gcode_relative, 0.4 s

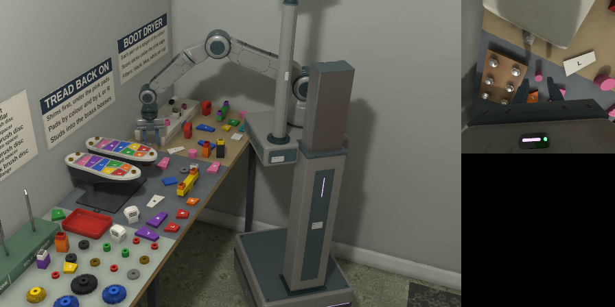R 228 608 63, 0 0 -100, -9 -100 0, 37. Base. Camera -1683 782 1174, 82 -23 -52, -25 -97 3

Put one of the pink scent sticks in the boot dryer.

G91 G1 X-0.4 Y-1.7 Z-24.0 A0.2 B0.5 C0.0 S27.5
